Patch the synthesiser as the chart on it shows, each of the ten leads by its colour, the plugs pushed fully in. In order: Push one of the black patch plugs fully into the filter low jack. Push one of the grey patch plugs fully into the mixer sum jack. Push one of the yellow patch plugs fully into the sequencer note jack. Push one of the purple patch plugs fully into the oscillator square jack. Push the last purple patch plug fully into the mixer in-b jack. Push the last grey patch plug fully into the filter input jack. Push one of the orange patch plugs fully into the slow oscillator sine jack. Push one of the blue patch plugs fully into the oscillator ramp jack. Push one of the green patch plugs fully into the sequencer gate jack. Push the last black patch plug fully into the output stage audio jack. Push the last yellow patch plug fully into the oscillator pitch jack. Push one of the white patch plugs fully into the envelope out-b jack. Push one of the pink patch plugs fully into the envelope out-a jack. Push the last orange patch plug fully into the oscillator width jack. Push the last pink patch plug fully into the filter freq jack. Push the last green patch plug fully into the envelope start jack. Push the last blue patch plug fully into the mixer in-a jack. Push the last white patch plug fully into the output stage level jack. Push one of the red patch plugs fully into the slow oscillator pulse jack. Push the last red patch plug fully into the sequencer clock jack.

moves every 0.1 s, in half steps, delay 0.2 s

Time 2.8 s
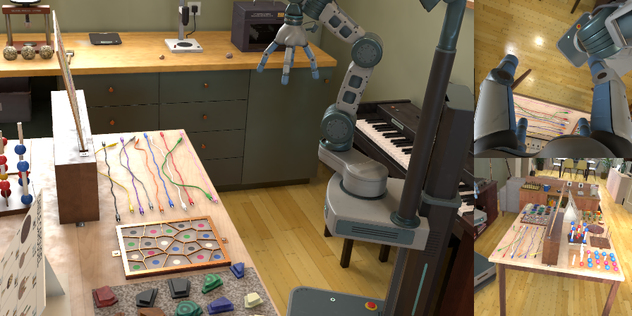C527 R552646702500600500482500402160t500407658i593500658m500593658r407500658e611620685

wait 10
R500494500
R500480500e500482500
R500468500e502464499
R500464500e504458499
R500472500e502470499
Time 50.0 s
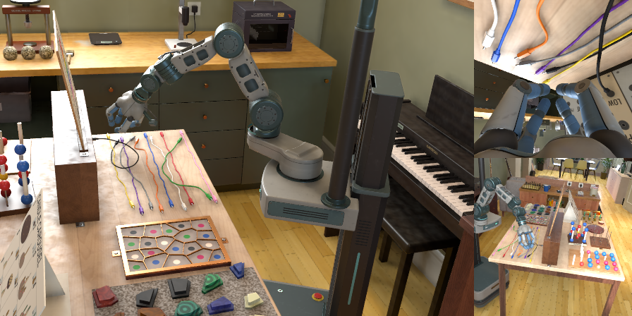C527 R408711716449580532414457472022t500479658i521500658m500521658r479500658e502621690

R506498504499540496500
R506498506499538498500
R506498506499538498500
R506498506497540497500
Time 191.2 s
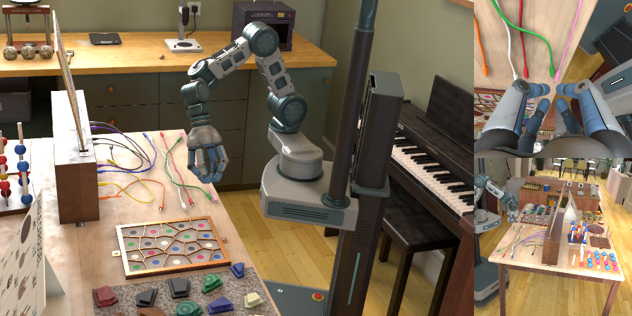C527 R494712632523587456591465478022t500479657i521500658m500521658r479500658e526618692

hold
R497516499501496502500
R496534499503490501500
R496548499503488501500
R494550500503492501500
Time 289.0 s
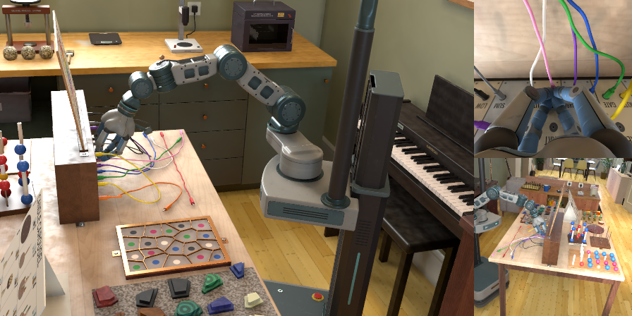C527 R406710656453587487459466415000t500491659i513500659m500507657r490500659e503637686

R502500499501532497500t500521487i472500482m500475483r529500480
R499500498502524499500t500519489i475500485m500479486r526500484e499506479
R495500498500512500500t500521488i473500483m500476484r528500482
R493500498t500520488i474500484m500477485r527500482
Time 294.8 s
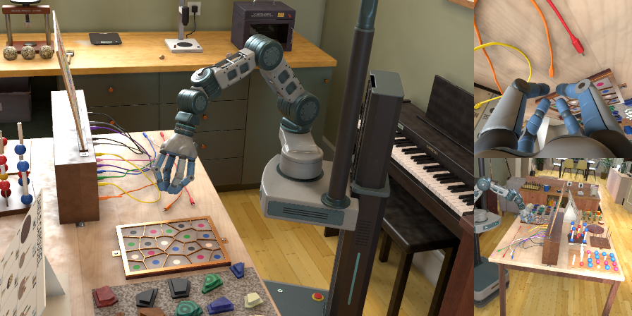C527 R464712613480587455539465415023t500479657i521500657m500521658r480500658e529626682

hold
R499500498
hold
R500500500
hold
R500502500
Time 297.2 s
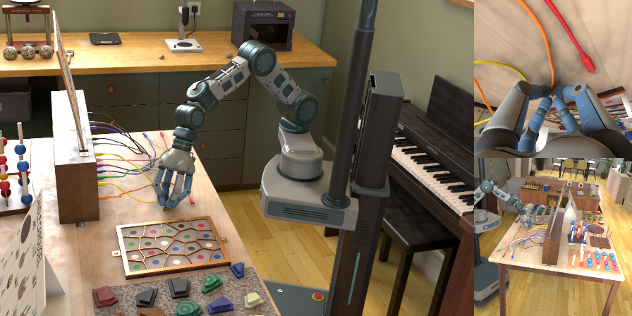C527 R463725613481587455540466415011t500484657i515500658m500514658r486500658e524630679

Rt500506500i493500499m500494500r506500500
Rt500507499i492500498m500494499
R500500500t500508499r505500498
Rt500507496i489500495m500490495r510500495
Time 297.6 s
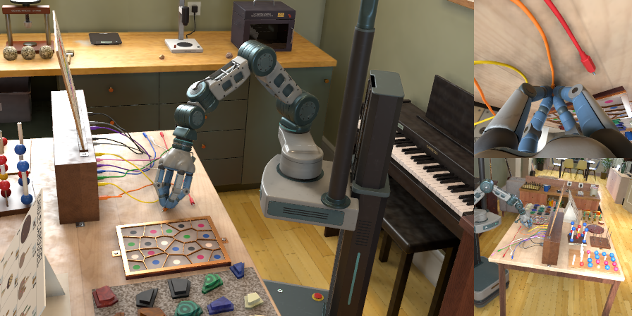C527 R463724613481587455540466415006t500486659i513500660m500511659r489500660e524630679

Rt500514492i479500488m500480489r519500489
Rt500519489i470500482m500472483r527500483
Rt500520488i469500480m500471481r530500481
Ri470500481
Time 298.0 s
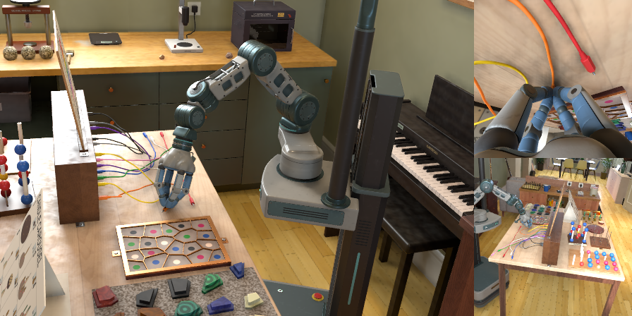C527 R463724613481587455540466415003t500488659i511500660m500510659r491500659e524630679

Rt500523486i467500477m500468477r532500477
R498498501t500526483i462500472m500463472r537500472
R498494501t500525484i464500474m500465474r535500474
R500488500t500519489i472500482m500473482r527500482
R503480501t500515493i478500488m500479488r521500488
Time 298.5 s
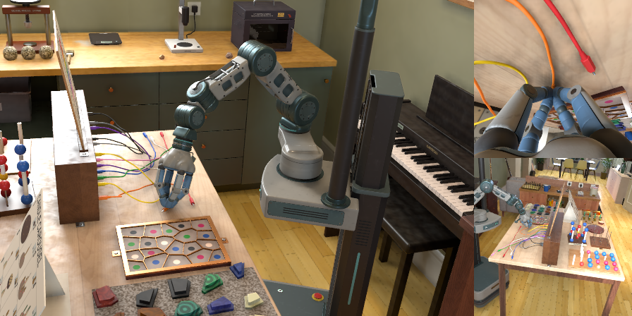C527 R463724613481587455540466415002t500488659i511500659m500509659r492500659e524630679

R507466508t500515492i478500487
R515454520500498500500
R528454545500496500500r522500487
R537460570
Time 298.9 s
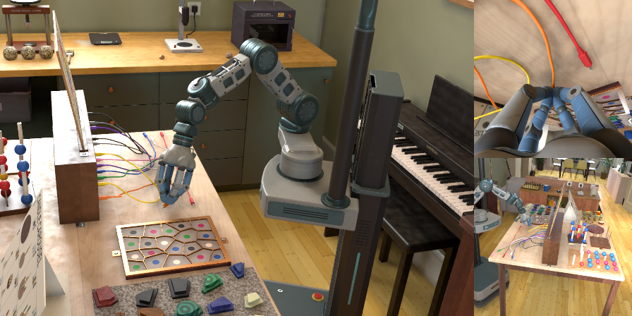C527 R463720614481587455540466415003t500488659i511500660m500510659r491500659e526628680

R520462582500510500500t500516491i476500486m500476486r523500486e559476541
R499462583499526498500t500519490i472500483m500473483r527500483
R483464574499534498500t500521488i469500480m500470480r530500480
R475466568502536499500t500522487i468500478m500468478r532500478
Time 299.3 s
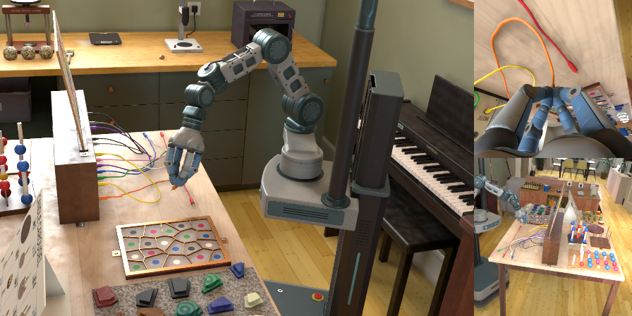C527 R469711627479587456540466415003t500488659i511500660m500510659r491500660e537622688

R470468561502536499500t500523486i466500477m500467477r533500477
R468468555500536500500t500518490i474500484m500474484r526500484
R461470552500536500500t500515492i478500487m500479487r521500487
R455468547500536500500
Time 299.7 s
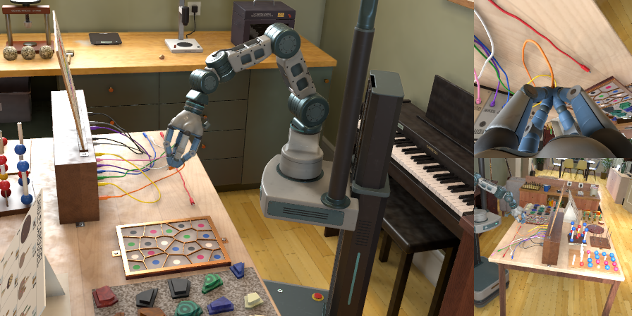C527 R464703642469587462516466407002t500488659i511500660m500509659r492500659e544619693

R444470541500536500500
R430470531502536499500
R414474515502532499500
R404478499500528500500t500517490i474500484m500475484r525500484e431528479
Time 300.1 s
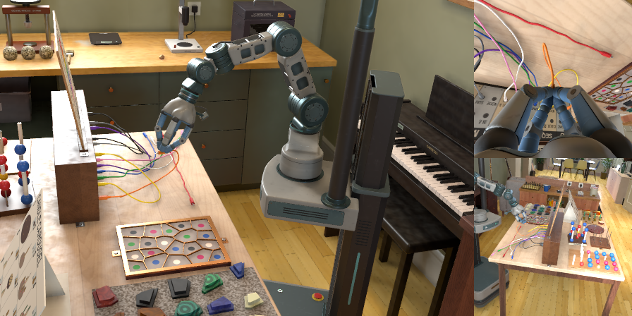C527 R454697652460587471491465407003t500488659i511500660m500510659r491500660e544618695

R401484488501524502500t500520488i471500481m500471481r528500481
R400490480501520502500t500522487i468500478m500468478r531500478
R398502476501516502500t500524485i465500475m500465475r534500475
R403514477501512502500t500526483i462500472m500463472r537500472
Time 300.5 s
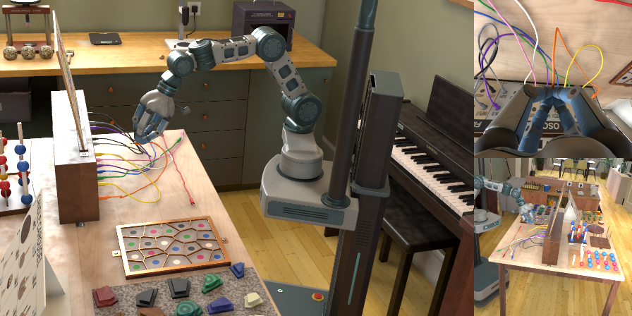C527 R435692654456588480471466411002t500488659i511500660m500510659r492500659e530623691

R425518479t500527482i461500470m500462470r538500470
R445518483
R467512490
R481504494t500525484i464500473m500465474r535500473
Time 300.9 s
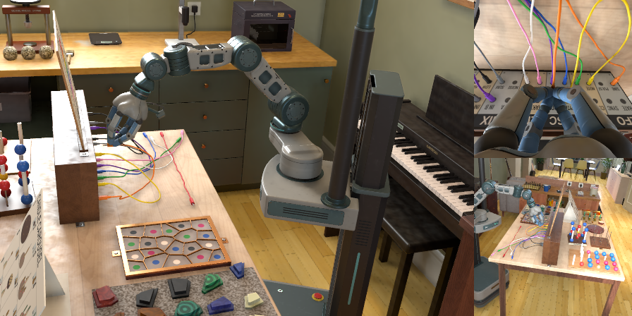C527 R415694649455588485463466413002t500488659i511500660m500509659r492500659e512630685

R490500497t500520488i471500481m500472481r528500481
Rt500515492i478500487m500479487r521500487
R500500500
hold
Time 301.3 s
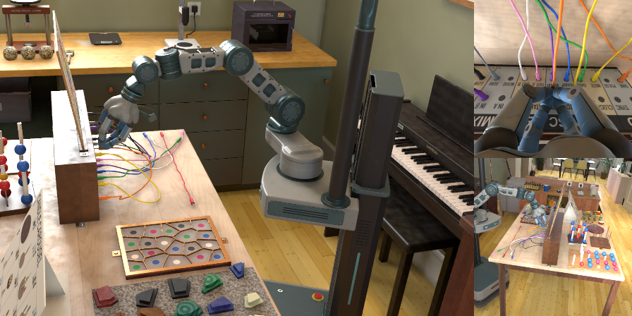C527 R410695648454588485464466413002t500488659i511500660m500509659r492500659e507632683

Rm500478487
R497500499500494500500
R495500498499488503500
R493500498499490503500
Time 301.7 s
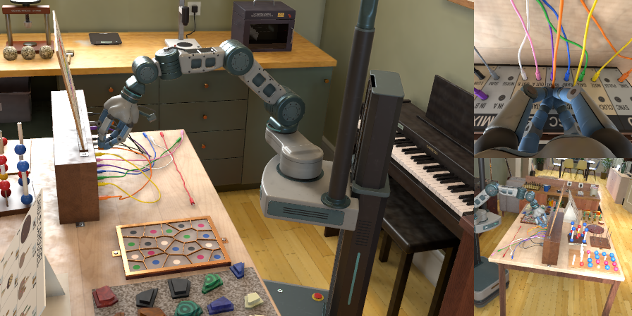C527 R410695648454587485464466413003t500488659i511500660m500510659r492500659e507632683

R493500498500496500500
R490500495
R490500497
hold
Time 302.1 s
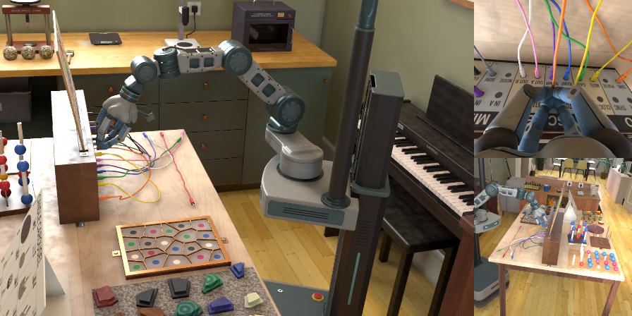C527 R409695647454587482469465411003t500488659i511500660m500510659r492500659e506633684

hold
R499500498
hold
hold
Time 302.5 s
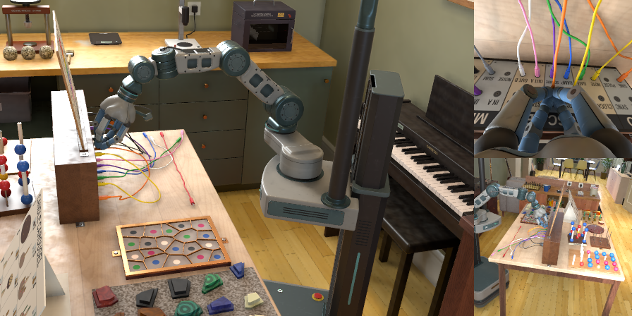C527 R408695647454587482469465411003t500488659i511500660m500510659r492500659e505633684

Rt500517490i475500485m500476485r524500485
Rt500518490i474500484m500474484r525500484
R498500501r526500484
R497500499i473500483r526500483
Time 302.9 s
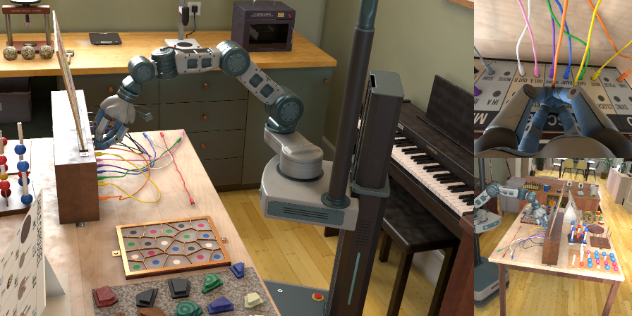C527 R408695647454587482469465411003t500488659i511500660m500510659r492500659e505633684

R497500499
R497500499
R496500499499500503500
R496500499496500508500
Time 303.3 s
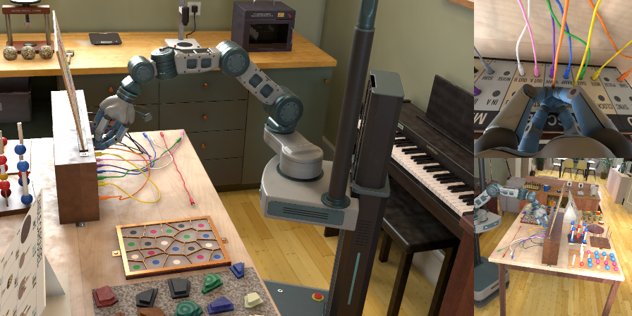C527 R407695646454587482469465411003t500488659i511500660m500510659r492500659e504633684

R496500499493500517500t500520488i471500481m500472481r528500481
R496500499488500527500t500523486i467500477m500468477r532500477e541506515
R496502499487500534500t500525484i463500473m500464473r536500473
R498502501487500534500t500528481i460500469m500460469r539500469
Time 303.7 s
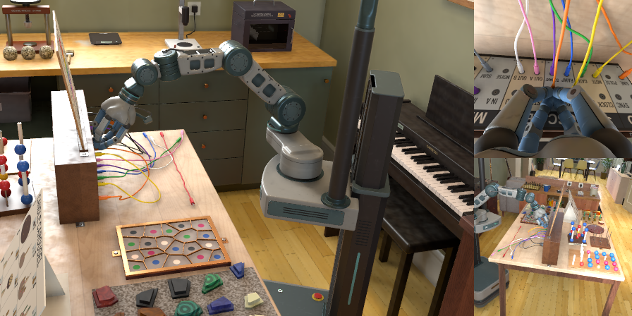C527 R406695646447582479472460413002t500488659i511500660m500510659r492500659e507633685

R493500498491500522500t500531479i456500464m500457465r542500464
R486498496495500510500t500533476i454500459m500455460r545500459
R482498496500500500500
R481496494502500495500m500455460
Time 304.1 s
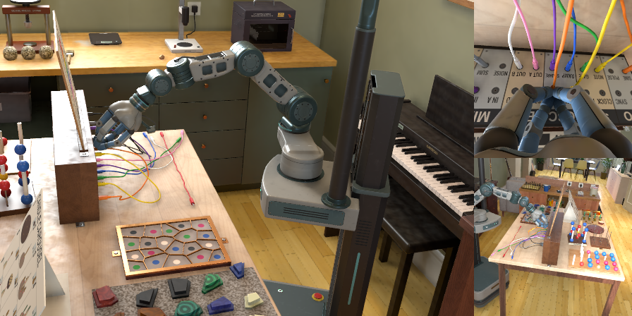C527 R407695646434570473480449416002t500488659i511500660m500509659r492500659e516634687

hold
R482498496
R483498495499500504500
hold
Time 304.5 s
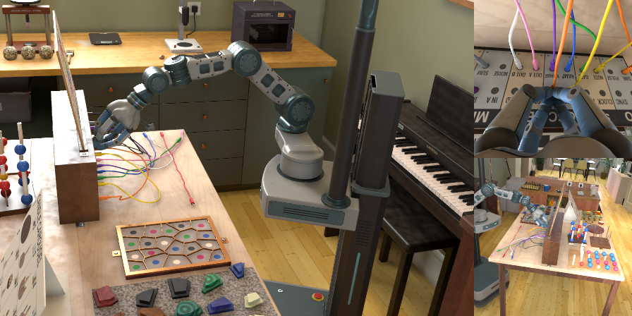C527 R406695646437573474478451415002t500488659i511500660m500509659r493500659e514634687

hold
R491500499i454500460m500455461r544500461
R499500498t500524483i465500472m500466473r533500473
R500500500t500506493i489500489m500490490r508500490
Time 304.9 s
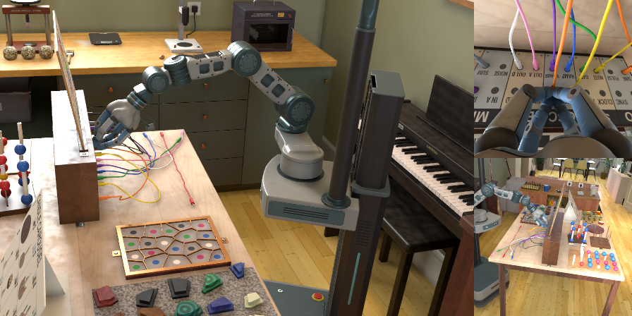C527 R406695646437573475478452415002t500488659i511500660m500509659r493500659e514634687

R502500499t500493498i508500497m500509498r489500498
R507498502t500491499i511500498m500511499r487500499
R515496506t500492501i511500500
R524492509i506500501r494500501
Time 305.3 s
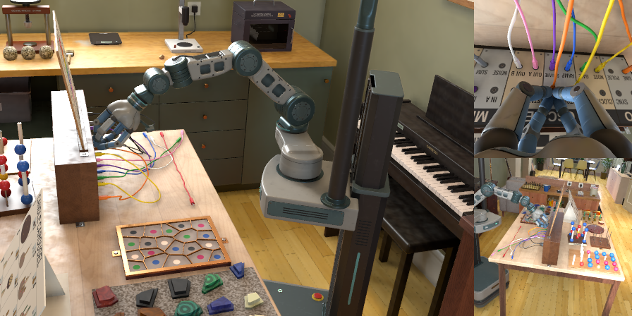C527 R406695646435572474479451415010t500484656i514500656m500513657r488500656e515634687

R536486513t500499501i501500501
R558474526499506498500t500501500
R573468540501514497500
R566480551501526496500
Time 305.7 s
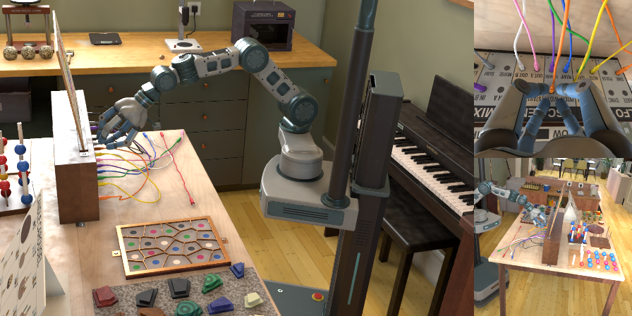C527 R413693648435572474479451416023t500478658i522500657m500520657r479500657e520631688

R549498555501534496500
R535512558502538493500
R531514559502538493500
R529514558502538493500
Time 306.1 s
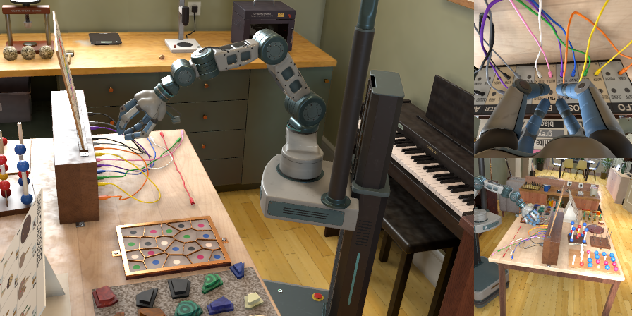C527 R425690660433573488462451421022t500479657i521500658m500521657r479500657e534624690

R526514557500538494500
R527514554501538496500e503490497
R528516556501538496500e499490498
R526514557500538494500
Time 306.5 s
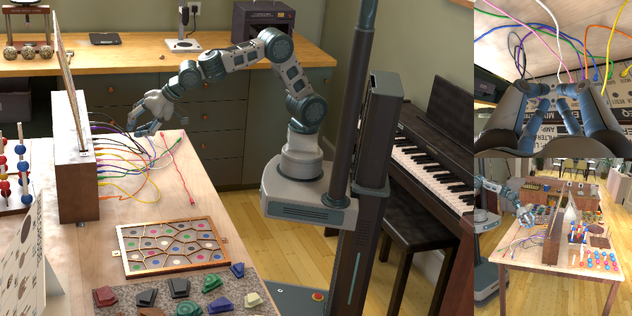C527 R431693673435576506440453435022t500479657i521500657m500521657r479500657e538622689

R527514558500538494500
R526514557498538494500
R528514556498538494500
R529514558499538496500
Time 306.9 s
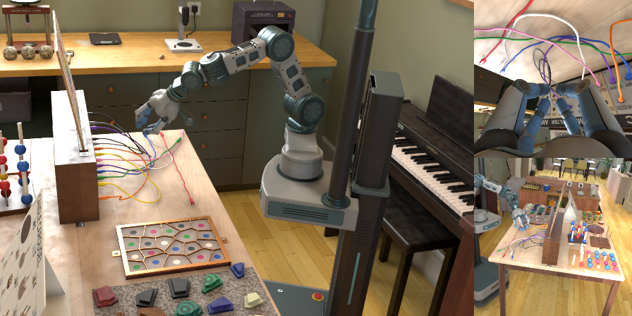C527 R438696685442578523423456455022t500479657i521500657m500521657r479500657e538621689

R527514558499538496500
R527514558498538494500
R526514557498538494500
R528514556497538497500
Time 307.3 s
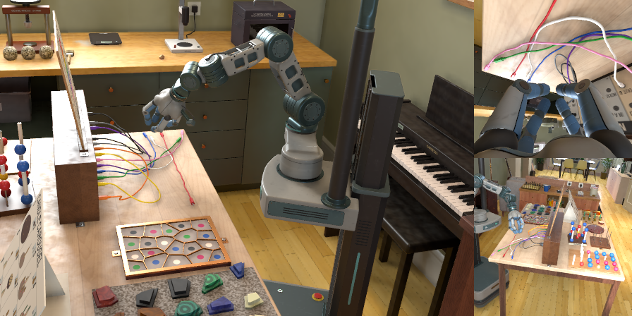C527 R444699698453581536412458479022t500479657i521500657m500521657r479500657e537621689

R528512556497538497500
R529514558497538497500e487514505
R527514558497538497500
R529514558497538497500
